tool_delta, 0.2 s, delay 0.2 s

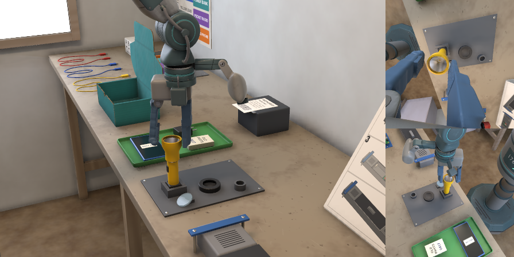R -33 452 955, 1 100 0, 100 -1 -6, 54. Camera 590, -1 41 91, 100 2 0

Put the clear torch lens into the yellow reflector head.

R476502471475495448494
